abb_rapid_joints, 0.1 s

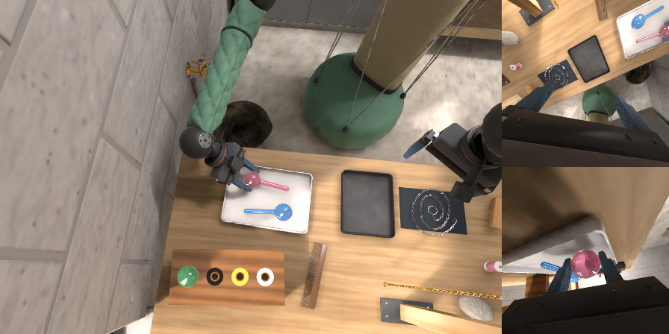R joints 45 9 -42 59 80 -86 95, 866 70 29, -29 67 -68, -92 -39 0, 49. L joints 64 67 -62 120 83 -98 50, 652 374 320, 0 0 -100, 0 -100 0, 110. Torso joints 750. Camera 1041 248 912, -22 -22 -95, -72 70 0
T_ROB_R: MoveAbsJ [45.0,8.6,-41.9,58.6,80.2,-86.1,94.8], vmax, fine, tool0;
T_ROB_R: g_MoveTo 48.8;
T_ROB_L: MoveAbsJ [64.3,66.9,-62.5,120.0,82.9,-97.8,50.2], vmax, fine, tool0;
T_ROB_L: g_MoveTo 110.0;
Set_torso [750.1];

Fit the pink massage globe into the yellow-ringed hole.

T_ROB_R: MoveAbsJ [45.4,8.7,-41.9,59.7,79.9,-86.5,95.9], vmax, fine, tool0;
T_ROB_R: g_MoveTo 39.0;
